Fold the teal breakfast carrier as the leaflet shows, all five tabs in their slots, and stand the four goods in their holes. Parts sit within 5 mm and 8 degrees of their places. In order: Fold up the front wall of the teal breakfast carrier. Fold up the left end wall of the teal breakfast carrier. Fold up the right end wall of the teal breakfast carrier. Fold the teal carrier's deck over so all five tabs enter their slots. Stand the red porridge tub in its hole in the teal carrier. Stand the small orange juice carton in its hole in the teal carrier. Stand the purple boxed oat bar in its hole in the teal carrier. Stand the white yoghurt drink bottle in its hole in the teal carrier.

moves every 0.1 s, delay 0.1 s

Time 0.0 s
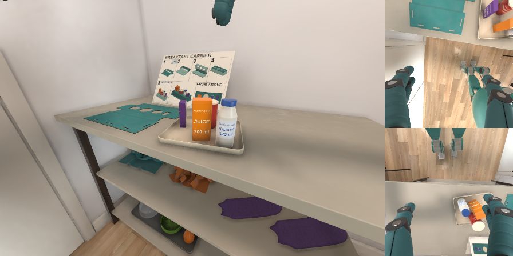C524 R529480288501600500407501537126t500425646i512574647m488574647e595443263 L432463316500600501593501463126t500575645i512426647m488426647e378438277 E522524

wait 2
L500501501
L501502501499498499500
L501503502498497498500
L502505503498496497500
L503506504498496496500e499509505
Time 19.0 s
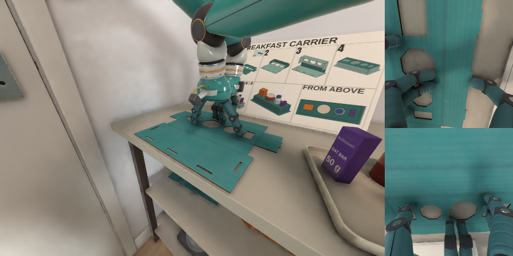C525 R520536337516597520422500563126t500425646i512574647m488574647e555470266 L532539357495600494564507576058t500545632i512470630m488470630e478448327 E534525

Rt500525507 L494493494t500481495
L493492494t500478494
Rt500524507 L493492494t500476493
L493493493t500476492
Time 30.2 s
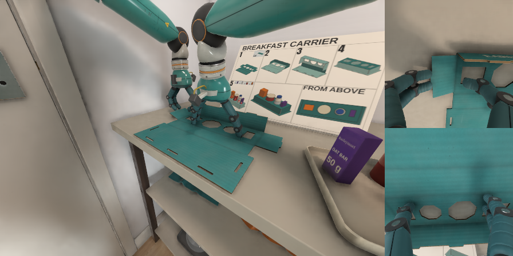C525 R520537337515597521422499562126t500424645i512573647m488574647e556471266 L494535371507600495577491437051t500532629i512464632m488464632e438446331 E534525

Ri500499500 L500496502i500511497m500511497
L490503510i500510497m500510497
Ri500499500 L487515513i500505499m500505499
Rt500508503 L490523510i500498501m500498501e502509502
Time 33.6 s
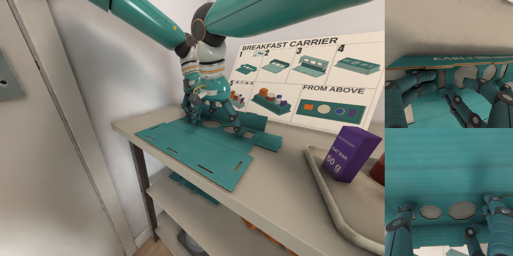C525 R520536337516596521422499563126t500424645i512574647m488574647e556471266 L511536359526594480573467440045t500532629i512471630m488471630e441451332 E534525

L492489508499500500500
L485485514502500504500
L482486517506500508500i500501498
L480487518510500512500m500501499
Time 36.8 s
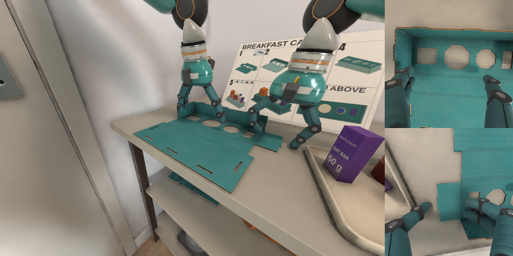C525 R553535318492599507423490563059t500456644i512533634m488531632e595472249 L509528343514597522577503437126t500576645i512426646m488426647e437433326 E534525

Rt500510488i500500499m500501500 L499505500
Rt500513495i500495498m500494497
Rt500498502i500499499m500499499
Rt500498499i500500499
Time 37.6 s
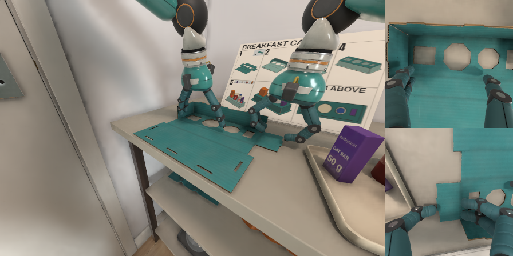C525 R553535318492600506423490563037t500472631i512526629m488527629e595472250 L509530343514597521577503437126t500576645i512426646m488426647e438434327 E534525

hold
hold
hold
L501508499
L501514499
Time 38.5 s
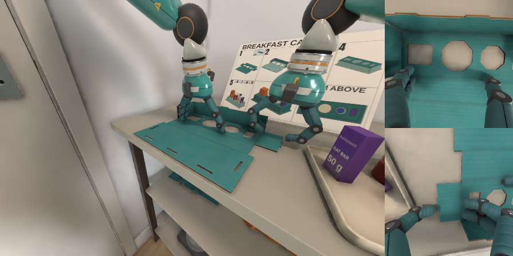C525 R553535318492600506423490563045t500468629i512530630m488530630e595472250 L509535342514597521577503437126t500576645i512426646m488426647e440436328 E534525

R501501503499500500500 L499509499
R503500505 L500510500t500498501
R504500506 L502510505t500498501
R504500506 L503510510t500498501
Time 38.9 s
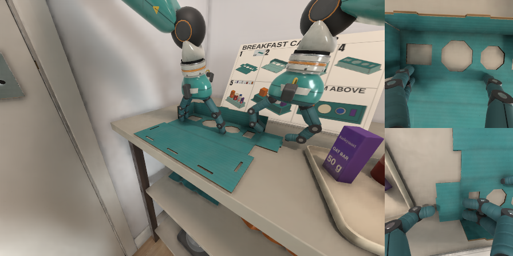C525 R554535319492600506423491563045t500468629i512530630m488530630e594472250 L509536343516596521577501436126t500576645i512426646m488425646e439437329 E534525

R504500507 L505510514
R504500508 L505509513t500494503m500504502
R504500507 L501511507t500492503m500505502
R503500506 L498513502
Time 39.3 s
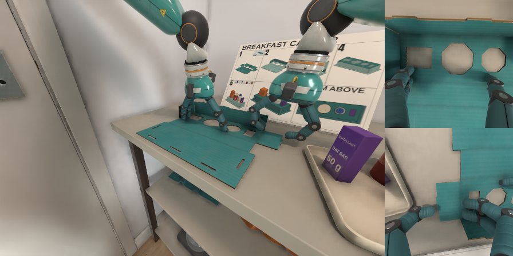C525 R555535321492600506423491563045t500468629i512530630m488530630e593472251 L511536346515597520577501436126t500580643i512426646m488423645e441438329 E534525

R502500505 L497513500t500490504m500506503
Lt500489504m500507503
Lt500488505m500508504
Lt500488505m500509504
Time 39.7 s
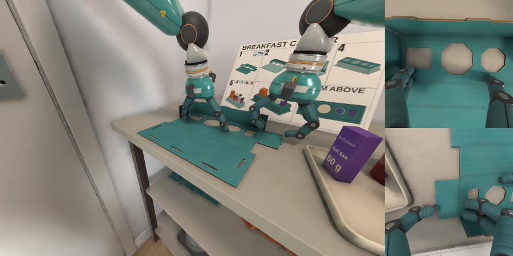C525 R556535323492600505423491563045t500468629i512530630m488530630e592472252 L512536346517596521577501436126t500580643i512426646m488422645e441438329 E534525

Lt500487505m500510504
Lt500486505m500511504
R501500502 Lt500486506m500512504
R501500503 Lt500485506m500513505
Lt500484506m500514505
Lt500483506m500515505
Lm500516505
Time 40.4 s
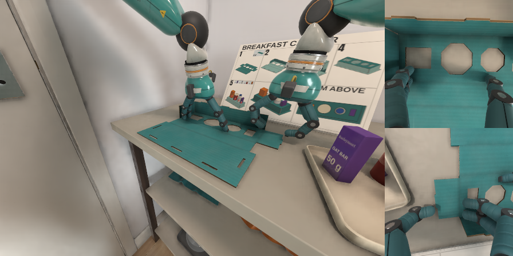C525 R556535323492600506423491563045t500468629i512530630m488530630e592472252 L512536346517596521577500436126t500579644i512426646m488422645e441438329 E534525

Lt500482506m500517506
R502504501 Lt500481506m500518506
R503511501500499500500
R503515501 Lt500480507m500520507
R501511501500499500500 Lt500479507
R500507501 Lm500521507
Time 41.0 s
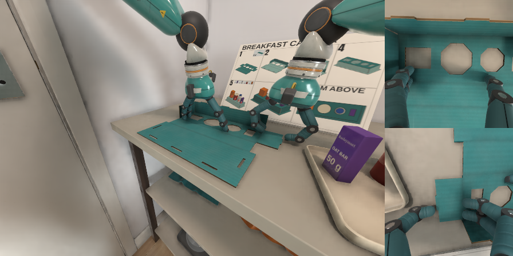C525 R557539323492600506423490563045t500468629i512530630m488530630e592474252 L512536346517596521577500436126t500578644i512426646m488422645e441438329 E534525

R500505501 Lt500478507m500522507
R498504503 Lm500523507
R495503506 Lt500477507m500524507
R492503507 Lt500477507
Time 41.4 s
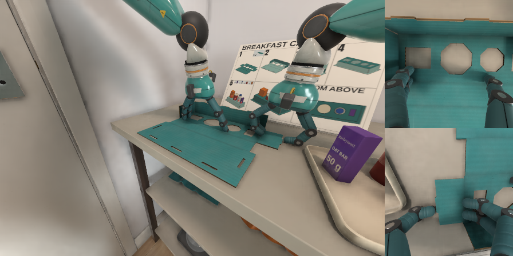C525 R557540323493600506422491562045t500468629i512530630m488530630e591475252 L512536346517596521577500436126t500578644i512426646m488422645e441438329 E534525

R492503507 Lt500476507m500525507
R492501507t500503501 Lt500476507m500525508
R493497506t500505501 Lt500476507m500525508
R494493506t500507500 Lt500476507m500525507
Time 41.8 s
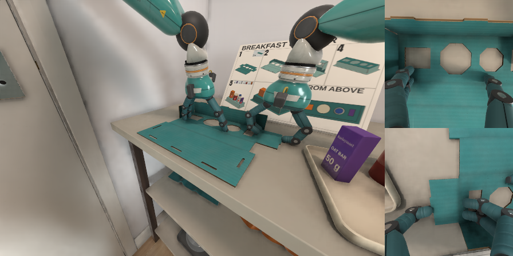C525 R555540325493600505423492563051t500463630i512530630m488530630e589475254 L512536346517596521577500436126t500577645i512426646m488424646e440438330 E534525

R493489506t500510499 Lm500526507
R493487506t500511498 Lt500476507
R492487507t500512497 Lt500477506
R490488508t500514496
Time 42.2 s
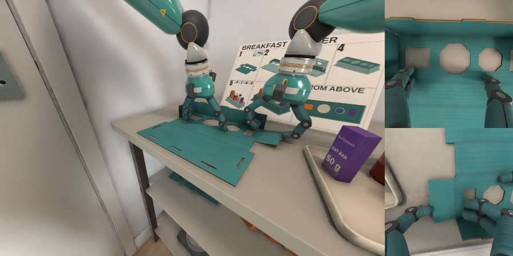C525 R554536326493600505422491563052t500461632i512530630m488530630e588473255 L512536346517596521577500436126t500575646i512426646m488425647e440438329 E534525

R488489508 Lm500525506
R498493502t500504498 Lm500524506
R512497493t500496500e514495492 Lt500479505
R518507489t500494501 Lm500523506
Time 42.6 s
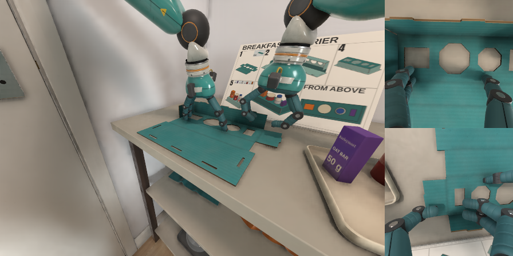C525 R551531327492600506422491562039t500474628i512530630m488530630e587471256 L512535346517596521577501436126t500574646i512426646m488427647e441438329 E534525

R515520491
R508523495 Lt500480505
R503512499 Lm500522506
Lt500481505
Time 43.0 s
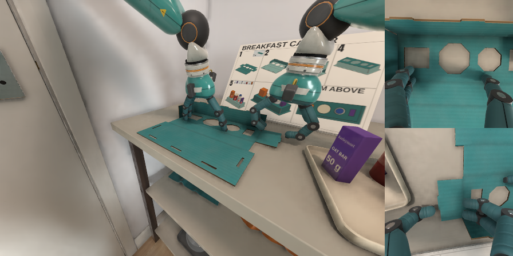C525 R557537323492600506422490562045t500468629i512530630m488530630e592473252 L512535346517596521577500436126t500573646i512426646m488427647e441438329 E534525

hold
Lt500481505
R500502503 Lm500521505
R499504505 Lt500482505
R498506505
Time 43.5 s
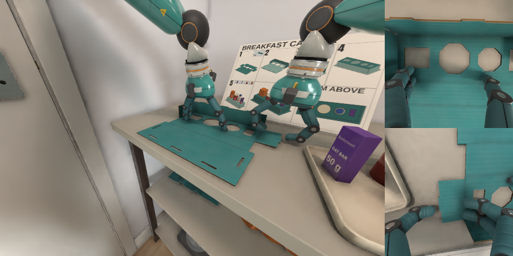C525 R557538323492600506422490562045t500468629i512530630m488530630e592474252 L512536346517596521577501436126t500574646i512426646m488427647e441438329 E534525

R499507504
R500507502500499500500 Lt500483505m500520505
R500506502
R498504503500500500500
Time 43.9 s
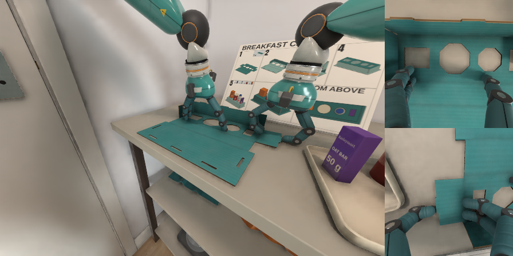C525 R556540324492600506422490562045t500468629i512530630m488530630e591475253 L512536346517596521577501436126t500574646i512426646m488427647e441438329 E534525

R495503506 Lm500519505
R492503508 Lt500483505
R491503509t500501501 Lt500484505m500518505
R491501508
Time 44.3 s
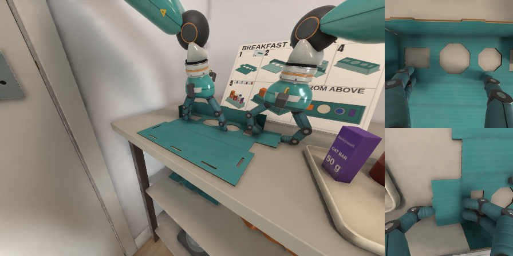C525 R555540325493600505422491562048t500465629i512530630m488530630e589475254 L512536346517596521577501436126t500574646i512426646m488428647e441438329 E534525

R493497507t500506501
R493493507t500508500 Lt500485505m500518505
R493489507t500511498
R492488507t500513497 Lt500486504m500517504
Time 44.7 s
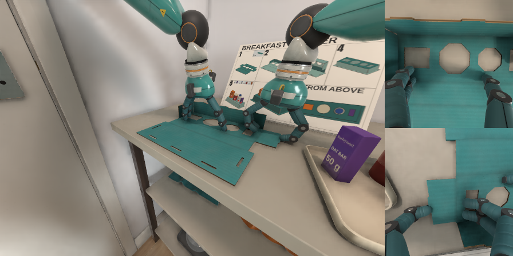C525 R554539326493600505422492562053t500460632i512530630m488530630e587474255 L512535346517596521577501436126t500574646i512426646m488427647e440438329 E534525

R491488507t500515496 Lm500517505
R490489508t500516495 Lt500487504m500516505
R489489509t500517495
R494493504 Lt500488503
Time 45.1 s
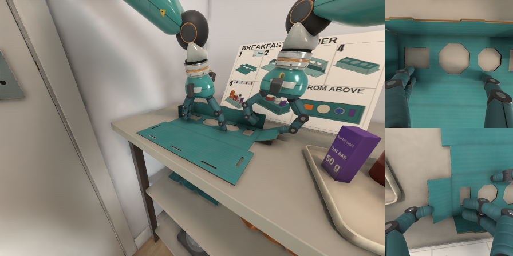C525 R552533328493600505422491562051t500463631i512530630m488530630e586472256 L512535346517596521577500437126t500573646i512426646m488427647e440438329 E534525

R506499494t500513496e513497493 Lt500489503
R514510489e519502488 Lm500515504
R514520491t500503499 Lt500490504
R508522494t500496501 Lm500514504
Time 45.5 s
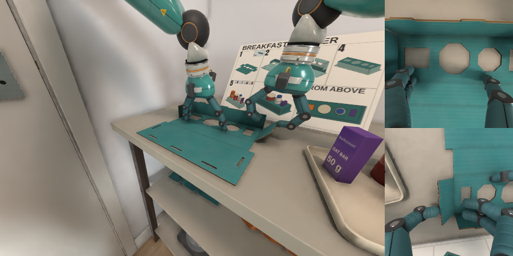C525 R554532325493600506422490562036t500477627i512530630m488530630e590471254 L512536346516596521577501437126t500574646i512426646m488428647e441438329 E534525

R503512499t500491503
Rt500491503 Lm500513503
Rt500493502 Lt500490503m500512503
Rt500497501 Lt500491503
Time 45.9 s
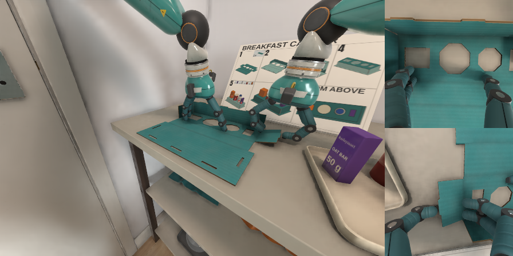C525 R557538324492600506422490562043t500471629i512530630m488530630e591474252 L512536346516596521577501437126t500574646i512426646m488428647e441438329 E534525

R499504503 Lm500511504
R497509507 Lt500492503
R493510510500499500500 Lm500511504
R489504513 Lm500510503
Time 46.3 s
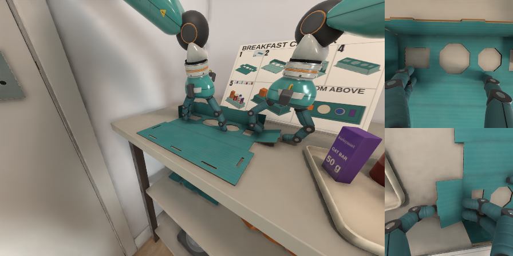C525 R556539325492600506422490562046t500467630i512530630m488530630e590475253 L512536346516596521577501437126t500574646i512426646m488428647e441438329 E534525

R488495514 Lt500493502
R490487511 Lm500509503
R490483511501500502500 Lt500494502
R486482513504500505500t500502499 Lm500508503
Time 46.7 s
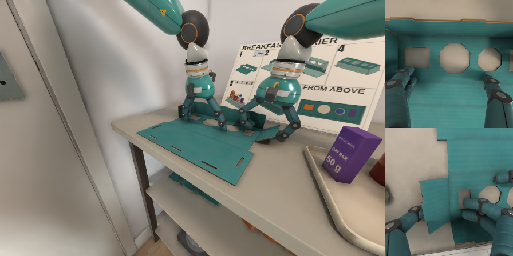C525 R551537329492600506421490561046t500467630i512530630m488530630e584474257 L512536346516596521578501437126t500574646i512426646m488428647e441438329 E534525

R482485516508500509500
R480491518510500513500 Lm500507503
R480500517509500512500t500504498 Lt500495502
R482509515505500507500
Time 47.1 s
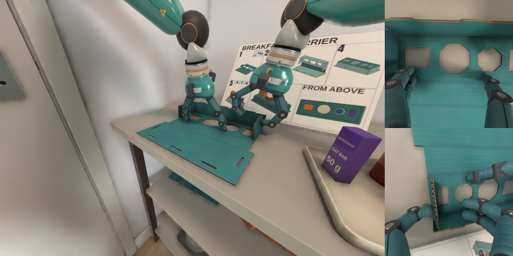C525 R543531335480597516424474559047t500466630i512530630m488530630e584474257 L512536346516596521578501437126t500574646i512426646m488428647e441438329 E534525

R486516512502500503500 Lm500506502
R491520510 Lt500496502
R496518506 Lm500505502
hold
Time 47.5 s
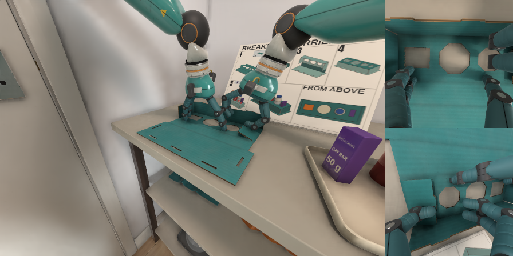C525 R537536340473594521426466558044t500469628i512530630m488530630e579478258 L512536346516596521578501437126t500574646i512426646m488428648e441438329 E534525

R499507502t500500501 Lm500504501
Re502500500 Lm500504501
Rt500500502 Lt500497501m500503501e508504502
hold
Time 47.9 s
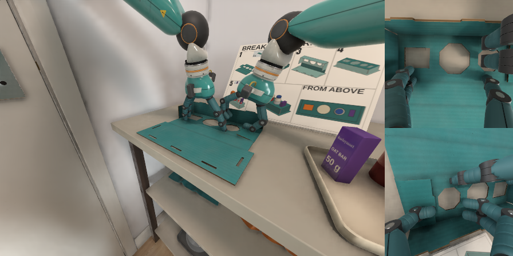C525 R537537341474594520426467558044t500469628i512530630m488530630e578478259 L512536347516596521578501437126t500574646i512426646m488428647e441438329 E534525

Lm500503501
Rt500499502 Lt500498501
Lm500502501
Rt500499503
R502501500
R506490496t500498503 Lt500499500m500501500
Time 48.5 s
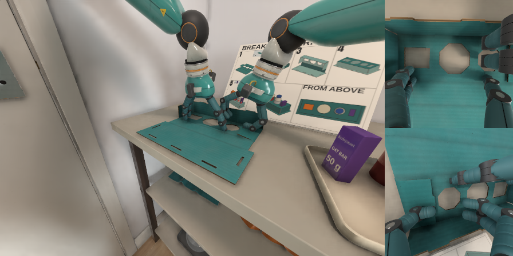C525 R537537341474594520425467558044t500469628i512530630m488530630e578477259 L512535347516596521578501437126t500574646i512426646m488428647e441438329 E534525

R512483492499500499500
R518484489496500495500 Lm500500501
R520488486491500491500 Lm500499500
R521488485488500486500t500499500
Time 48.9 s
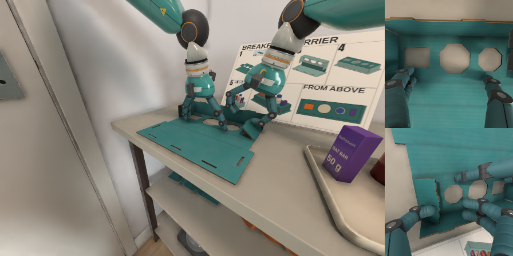C525 R540531338476595520425469558045t500468631i512530630m488530630e583474257 L512535346516596521578501437126t500575646i512426646m488428647e441437329 E534525

R517490489490500487500t500500499
R508495496t500501498 Lm500499500
Lt500498501
hold
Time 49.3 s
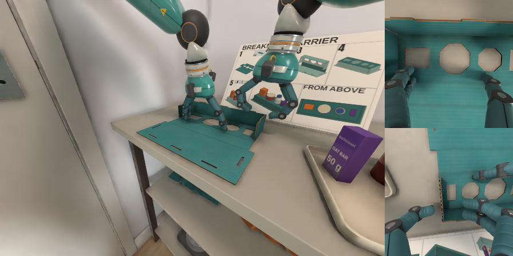C525 R548526331492600506421490561046t500467630i512530630m488531630e582468259 L512535346516596521578501437126t500574646i512426646m488427647e441437329 E534525

Lm500499500
Lt500498501
Lm500498499
R500504502 Lt500497501
hold
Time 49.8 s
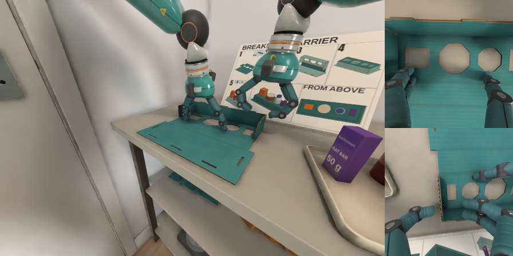C525 R548526331492600506421490561045t500468629i512530630m488531630e581467259 L512535346516596521577501437126t500574646i512426646m488427647e441437329 E534525

hold
hold
R503498499t500498502i500504503m500504503 L495504499501499503500t500494501i500505500m500503500
R503495494t500494508i500512514m500512514 L494490498501498503500t500488500i500513500m500512500
